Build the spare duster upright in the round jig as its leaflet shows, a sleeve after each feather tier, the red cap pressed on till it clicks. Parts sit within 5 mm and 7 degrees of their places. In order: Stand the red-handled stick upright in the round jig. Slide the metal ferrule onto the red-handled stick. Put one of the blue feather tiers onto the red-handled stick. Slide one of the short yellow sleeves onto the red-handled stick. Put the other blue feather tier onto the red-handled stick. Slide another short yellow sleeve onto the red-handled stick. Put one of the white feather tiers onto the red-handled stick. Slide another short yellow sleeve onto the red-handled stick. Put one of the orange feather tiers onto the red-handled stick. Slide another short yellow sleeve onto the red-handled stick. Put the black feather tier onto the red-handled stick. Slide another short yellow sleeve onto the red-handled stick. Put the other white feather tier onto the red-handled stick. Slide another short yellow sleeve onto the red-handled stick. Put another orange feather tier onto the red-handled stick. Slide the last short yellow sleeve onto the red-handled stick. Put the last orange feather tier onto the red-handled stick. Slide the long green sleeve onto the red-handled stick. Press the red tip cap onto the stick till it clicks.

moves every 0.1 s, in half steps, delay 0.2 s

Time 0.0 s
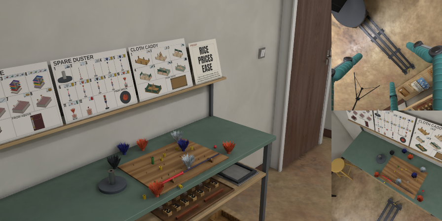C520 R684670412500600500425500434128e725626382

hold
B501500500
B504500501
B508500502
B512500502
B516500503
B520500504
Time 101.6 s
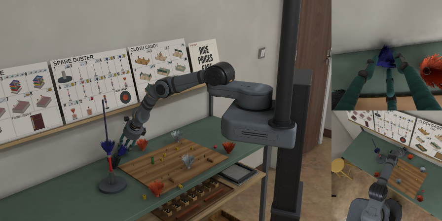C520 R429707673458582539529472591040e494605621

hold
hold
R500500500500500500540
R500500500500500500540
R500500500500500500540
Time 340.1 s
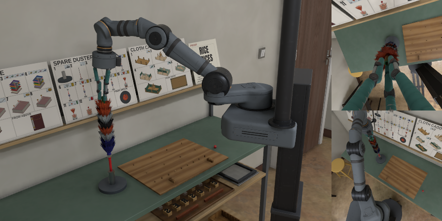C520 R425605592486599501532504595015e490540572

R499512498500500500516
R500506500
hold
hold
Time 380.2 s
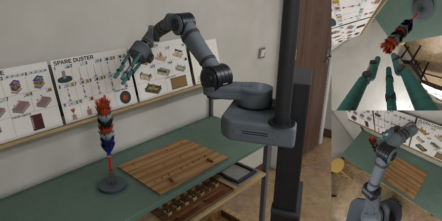C520 R443589614447559439536581546036e516532613

hold
hold
hold
hold
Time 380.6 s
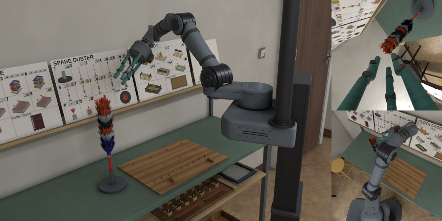C520 R443589614447559439536581546036e516532613

done
